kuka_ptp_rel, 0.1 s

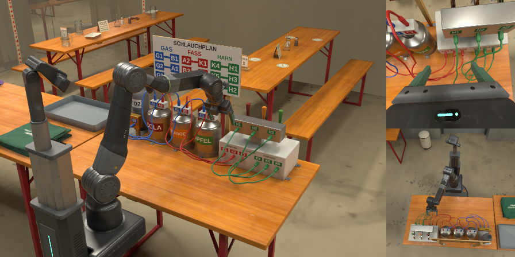R joints 19 29 66 9 59 -22, 632 -229 290, 45 0 -89, 1 -100 1, 100. Torso joints 374. Base. Camera -946 -1060 1099, 76 48 -43, 53 -85 -1

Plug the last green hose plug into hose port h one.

PTP_REL {A1 -0.78, A2 -3.96, A3 3.02, A4 -0.19, A5 -0.83, A6 0.69}
GRIP(102.6)
